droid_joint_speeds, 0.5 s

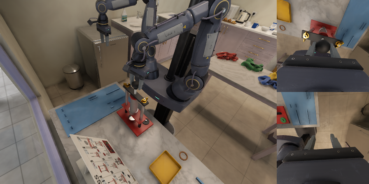R joints 6 -13 -25 107 -23 76 -26, 255 -441 365, 0 0 -100, 0 -100 0, 52. L joints -77 31 -50 103 6 66 34, 359 19 335, 0 0 -100, 14 -99 0, 46. Torso joints 590. Base. Camera 713 362 762, -53 -48 -70, -73 67 9

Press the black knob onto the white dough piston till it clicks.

[0.00, 0.00, 0.00, 0.00, 0.00, 0.00, 0.00, 0.53, 0.02, 0.02, 0.01, 0.03, 0.01, -0.05, -0.01, 0.64, 0.000, 0.000, 0.000, 0.000]
